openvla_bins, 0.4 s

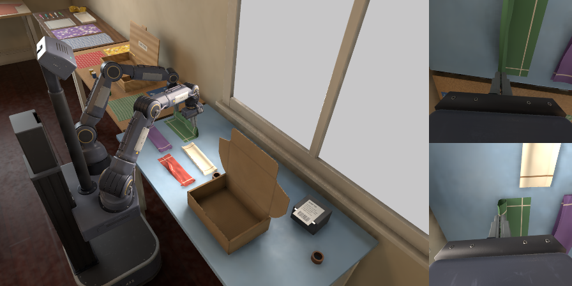R -112 -103 1700, 5 73 68, -80 43 -41, 2. L -224 -201 1814, 5 73 68, -81 43 -41, 2. Base. Camera 1070, 3 -78 -63

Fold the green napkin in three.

117 140 129 143 142 112 7 117 140 129 143 142 112 7 128 128 128
